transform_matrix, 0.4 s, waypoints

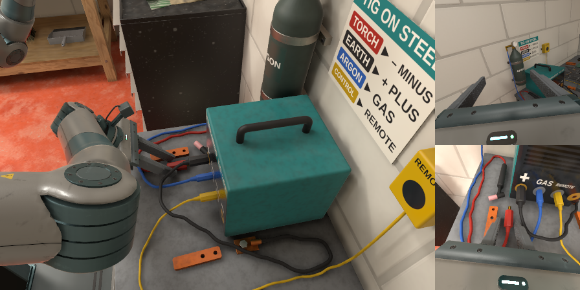R 542 97 20, 67 4 -74, 6 -100 0, 39. L 512 410 404, 91 -41 -10, -42 -90 -11, 128. Camera 590 -384 670, 10 63 -77, 99 -14 1
right matrix: 0.742 0.061 0.668 0.542 0.043 -0.998 0.043 0.097 0.669 -0.003 -0.743 0.020; gripper: 0.039
left matrix: 0.048 -0.420 0.906 0.512 -0.138 -0.901 -0.410 0.410 0.989 -0.105 -0.101 0.404; gripper: 0.128

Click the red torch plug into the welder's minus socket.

right matrix: 0.744 0.060 0.666 0.543 0.041 -0.998 0.044 0.096 0.667 -0.006 -0.745 0.019; gripper: 0.000
left matrix: 0.047 -0.420 0.906 0.512 -0.139 -0.901 -0.410 0.410 0.989 -0.107 -0.101 0.404
